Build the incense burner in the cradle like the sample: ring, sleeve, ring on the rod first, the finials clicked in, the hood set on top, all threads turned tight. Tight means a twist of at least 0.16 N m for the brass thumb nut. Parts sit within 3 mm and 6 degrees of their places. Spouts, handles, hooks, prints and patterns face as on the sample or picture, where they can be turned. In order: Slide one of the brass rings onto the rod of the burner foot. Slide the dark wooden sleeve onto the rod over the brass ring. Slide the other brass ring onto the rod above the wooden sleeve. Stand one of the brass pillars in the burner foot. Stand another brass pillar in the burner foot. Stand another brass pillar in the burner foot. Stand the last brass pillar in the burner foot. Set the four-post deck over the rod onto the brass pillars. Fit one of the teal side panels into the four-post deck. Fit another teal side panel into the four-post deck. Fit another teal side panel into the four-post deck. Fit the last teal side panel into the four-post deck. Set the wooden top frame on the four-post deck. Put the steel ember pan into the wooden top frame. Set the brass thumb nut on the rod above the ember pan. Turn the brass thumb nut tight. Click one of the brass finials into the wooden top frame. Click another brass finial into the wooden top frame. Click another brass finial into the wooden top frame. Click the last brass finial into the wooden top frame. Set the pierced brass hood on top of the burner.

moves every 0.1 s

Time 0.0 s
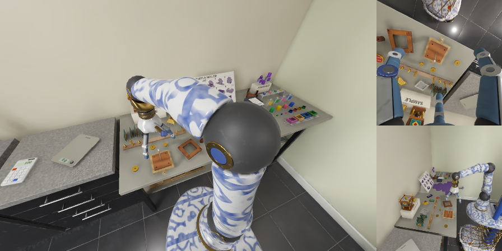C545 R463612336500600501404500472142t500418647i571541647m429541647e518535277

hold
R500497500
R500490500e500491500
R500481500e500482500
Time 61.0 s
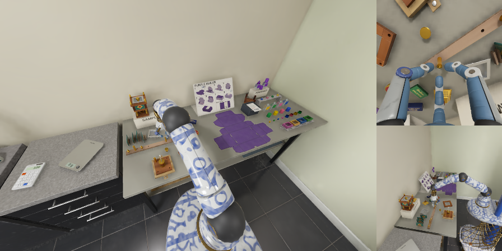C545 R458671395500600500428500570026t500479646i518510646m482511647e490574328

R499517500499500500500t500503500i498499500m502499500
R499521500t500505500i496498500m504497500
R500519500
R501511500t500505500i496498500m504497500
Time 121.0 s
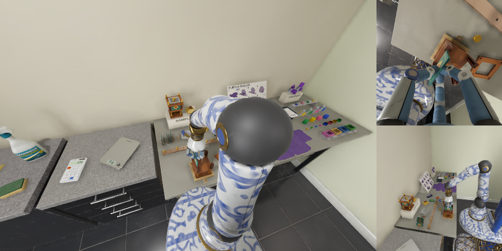C545 R510648339499600495595502530000t500491646i506505645m495505646e523535279

R501503500499501500500
R501503501
R499502502
R499501501502499501500
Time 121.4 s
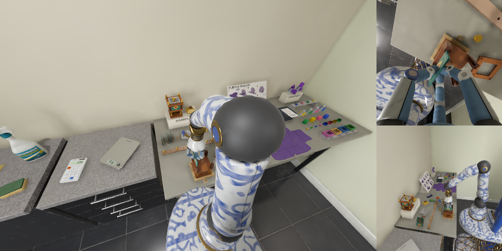C545 R510649339499600494596502529000t500491646i506505645m495505646e521535281

R500502499503498501500
R502503498504499501500
R501503498503500501500
R500502499
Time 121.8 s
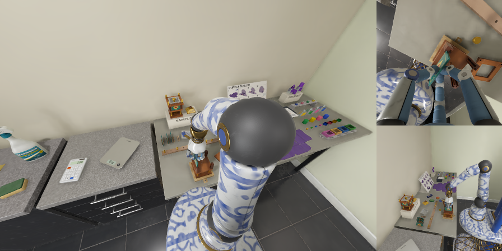C545 R510651339498600499595503531000t500491646i506505645m495505646e523535279

R500501500501500500500
R500500500
hold
hold
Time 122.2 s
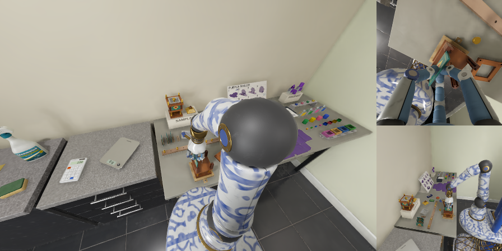C545 R510651339498600499595502531000t500491646i506505645m495505646e523535279

R500506500i485489489
R500513500500501500500
R500518500
R501520500
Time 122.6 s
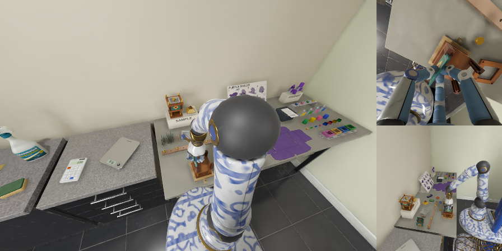C545 R510656339498600499595502530001t500491646i506505645m495505646e520536282

R501517500
R500512500
hold
R500501500
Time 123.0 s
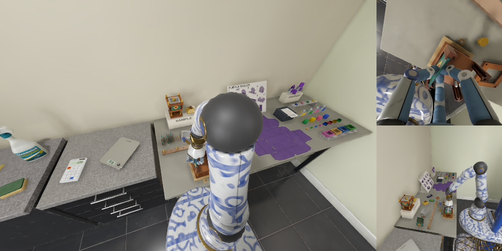C545 R510661339498600499595502530001t500491646i506505645m495505646e517537285

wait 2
R500501500t500511494i491493494m510492493
Rt500502499i498499499m502499499
R500500500499500500500t500499500i501500500m499500500
R500500500t500498500i501500500m499500500
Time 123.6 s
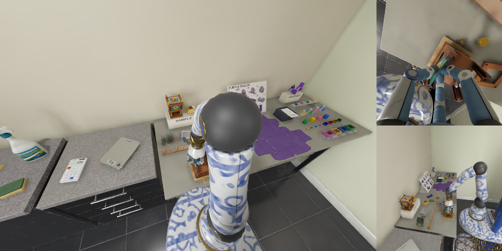C545 R510661339498600499595502530003t500489647i507506646m494506646e517537286

Rt500498500i502500500m498500500
Rt500498500i502501500m498501500
R500498500t500497500i503501500m497502500
R500489500501500500500i503501500
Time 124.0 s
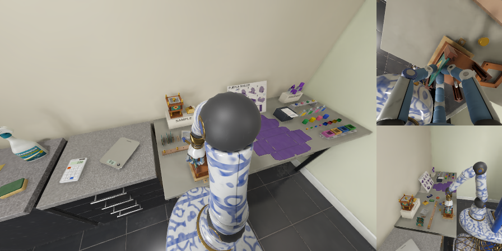C545 R510661339498600498595502530008t500486647i509507646m492507646e517537286

R500479501501499500500t500499500m497501500
R496472507501493500500t500499500i503501500m496501500
R490472516501484500500
R483483526501475500500
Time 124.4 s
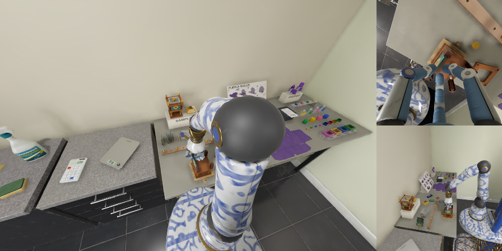C545 R508651342498600500592502540013t500485647i512508646m488508646e521535281

R479497532500468500500
R478506533500465500500i501500501e470511528
R479508531501464501500
R482508526502464501500
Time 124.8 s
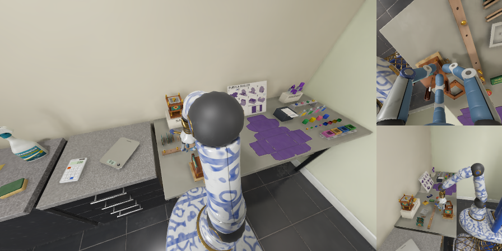C545 R500651355499600499562502578015t500484647i513508647m487508646e511539291

R485507523501464501500
R487507521501465501500
R487507520501464501500
R488506519502464500500
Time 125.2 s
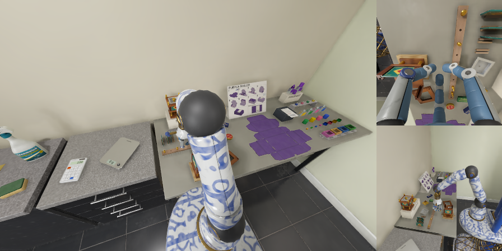C545 R493654364498600499515501599015t500484647i514508647m487508646e507544300

R488506518502465500500
R488506518501464500500
R489506517500464500500
R489505518501464501500
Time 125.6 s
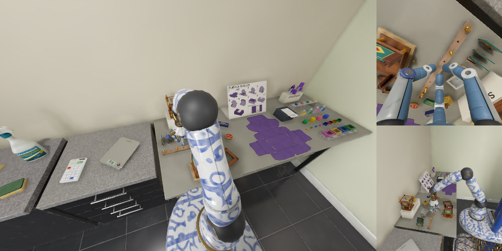C545 R488657371499600499464500593015t500484647i514508647m487508646e505548307

R488505518501465501500
R488506519501465500500
R487507520501464500500
R487507521501464500500
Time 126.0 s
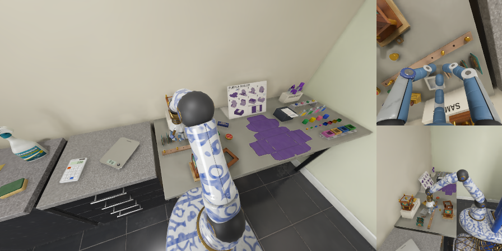C545 R483660379499600500423500564015t500484647i514508647m487508646e505552314

R486507522501464500500
R483508525501464500500
R481509528501465501500
R480510531500469501500
